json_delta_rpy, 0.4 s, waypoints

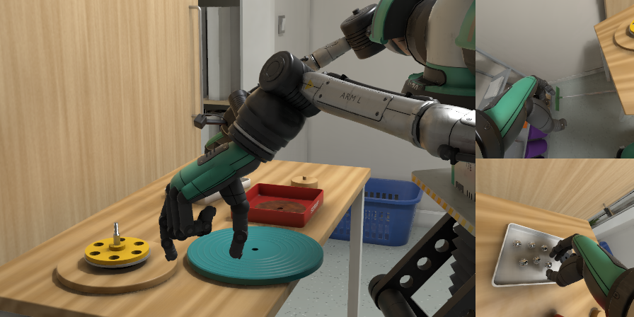R 389 -665 840, -1 0 -100, 45 -89 -1, 26, tips 15 26 124, 23 67 126, 6 67 125, -10 40 66, -21 39 60. L 422 199 999, 0 0 -100, -100 0 0, 40, tips 15 -9 124, 15 -85 126, 6 -44 74, -10 -40 66, -21 -39 60. Base. Camera 416 921 1292, -5 -97 -25, -100 5 -1

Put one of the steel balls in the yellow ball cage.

{"right": {"position": {"x": -0.4, "y": -0.9, "z": -20.4}, "rotation": {"roll": 0.0, "pitch": 0.2, "yaw": -0.6}, "grip": 0.17, "thumb": {"thumb_x": 0.0, "thumb_y": 5.0, "thumb_z": 0.0}, "index": {"index_x": 0.0, "index_y": -6.0, "index_z": 0.0}, "middle": {"middle_x": 0.0, "middle_y": -5.0, "middle_z": 0.0}, "ring": {"ring_x": -0.1, "ring_y": 0.2, "ring_z": -0.2}, "little": {"little_x": 0.3, "little_y": -0.4, "little_z": -0.6}}, "left": {"position": {"x": -0.2, "y": -0.1, "z": 0.1}, "thumb": {"thumb_x": 0.0, "thumb_y": 0.1, "thumb_z": 0.0}, "middle": {"middle_x": 0.0, "middle_y": 0.0, "middle_z": 0.1}, "ring": {"ring_x": 0.0, "ring_y": 0.0, "ring_z": 0.1}, "little": {"little_x": 0.0, "little_y": 0.0, "little_z": 0.3}}, "base": {"forward": 0.0, "left": 0.1, "turn_left": 0.0}}
